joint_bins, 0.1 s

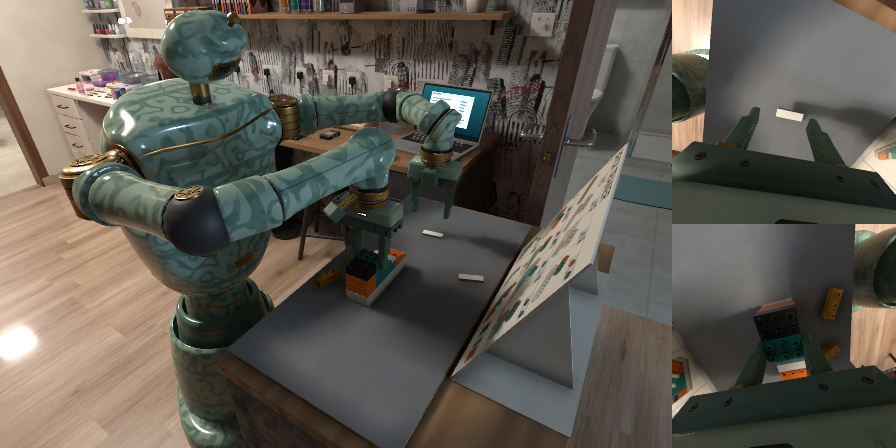R joints 110 8 -87 83 -124 116 126, 520 15 90, 0 -1 -100, -100 -2 0, 49. L joints 103 53 -82 102 133 -120 7, 527 278 73, -1 0 -100, 99 13 -1, 66. Torso joints 208. Base. Camera 856 -522 544, -52 68 -51, 81 59 -5

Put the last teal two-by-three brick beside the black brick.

128 128 128 128 128 128 128 141 128 128 128 128 128 128 128 152 128 128 128 128
